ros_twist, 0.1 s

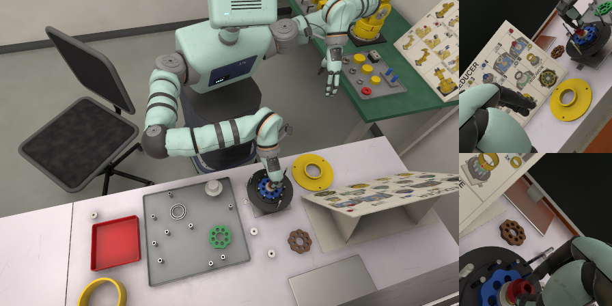R 610 -84 120, 0 0 -100, 98 -21 0, 5, tips 13 27 104, 13 52 105, 6 38 53. L 419 210 241, 0 0 -100, -94 33 0, 81, tips 13 10 103, 18 -89 104, 3 -90 105. Base. Camera 827 -345 832, -45 23 -86, 45 90 1

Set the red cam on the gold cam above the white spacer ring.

right_twist: {linear: {x: -0.003, y: -0.002, z: -0.047}, angular: {x: 0.00, y: 0.00, z: 0.00}}
right_gripper: {position: 0.000}
right_thumb: {thumb_x: 0.000, thumb_y: 0.000, thumb_z: 0.000}
right_index: {index_x: 0.000, index_y: 0.000, index_z: 0.000}
right_middle: {middle_x: 0.000, middle_y: 0.000, middle_z: 0.000}
left_twist: {linear: {x: 0.000, y: 0.000, z: 0.000}, angular: {x: 0.00, y: 0.00, z: 0.00}}
left_gripper: {position: 0.081}
left_thumb: {thumb_x: 0.000, thumb_y: 0.000, thumb_z: 0.000}
left_index: {index_x: 0.000, index_y: 0.000, index_z: 0.000}
left_middle: {middle_x: 0.000, middle_y: 0.000, middle_z: 0.000}
cmd_vel: {linear: {x: 0.000, y: 0.000}, angular: {z: 0.00}}
